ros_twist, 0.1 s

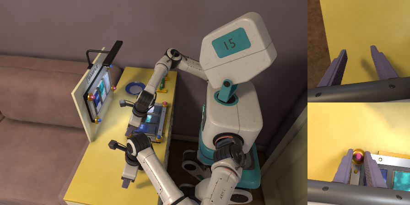R 501 82 51, 37 2 -93, 3 -100 -1, 26. L 429 334 82, 24 1 -97, 4 -100 0, 56. Base. Camera 241 694 884, 15 -71 -69, -98 -20 0

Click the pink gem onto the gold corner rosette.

right_twist: {linear: {x: 0.000, y: 0.000, z: 0.090}, angular: {x: 0.00, y: 0.00, z: 0.00}}
right_gripper: {position: 0.026}
left_twist: {linear: {x: 0.000, y: 0.000, z: 0.000}, angular: {x: 0.00, y: 0.00, z: 0.00}}
left_gripper: {position: 0.056}
cmd_vel: {linear: {x: 0.000, y: 0.000}, angular: {z: 0.00}}
